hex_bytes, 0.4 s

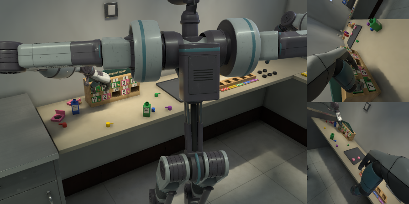R 601 571 1521, 0 100 -1, -85 0 52, 44, tips 21 13 153, 21 102 155, 9 54 93. L -292 782 1512, -21 89 40, -89 0 -45, 30, tips 20 -21 153, 22 -90 154, 8 -54 92. Camera 897, 1 49 87, 100 -2 0

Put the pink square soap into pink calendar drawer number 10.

7FF7FE800800800801A008008008008008008008008008008BE6CE6DE810810808C6082C7C5800800800800800800800
